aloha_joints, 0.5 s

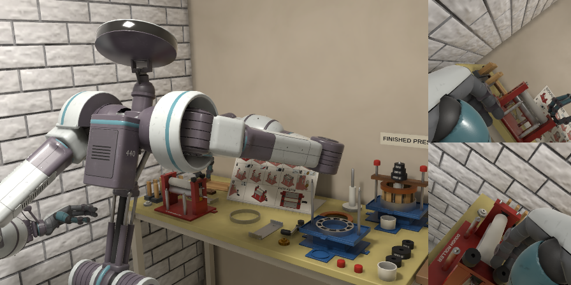R joints 87 38 -74 124 75 -64 3, 512 65 183, 1 0 -100, 18 98 0, 32, tips 22 34 153, 34 83 154, 10 90 156. L joints -47 1 44 122 140 -65 -24, 133 369 83, 46 -89 -4, -89 -46 -4, 60, tips 21 -18 153, 30 -98 155, 6 -98 154. Torso joints 514. Base. Camera -933 -863 675, 84 50 -20, 51 -86 -5
[-0.817, 0.020, 0.762, 2.125, 2.452, -1.129, -0.419, 0.50, 0.021, -0.018, 0.153, 0.030, -0.098, 0.155, 0.006, -0.098, 0.154, 1.516, 0.663, -1.300, 2.159, 1.313, -1.116, 0.044, 0.27, 0.022, 0.034, 0.153, 0.034, 0.083, 0.154, 0.010, 0.090, 0.156, 0.514, 0.000, 0.000, 0.000]

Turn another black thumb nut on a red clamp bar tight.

[-0.818, 0.019, 0.762, 2.124, 2.452, -1.130, -0.421, 0.50, 0.022, -0.018, 0.153, 0.030, -0.098, 0.155, 0.006, -0.098, 0.154, 1.519, 0.625, -1.316, 2.178, 1.270, -1.128, 0.113, 0.24, 0.021, 0.033, 0.153, 0.033, 0.082, 0.154, 0.009, 0.082, 0.155, 0.514, 0.000, 0.000, -0.001]
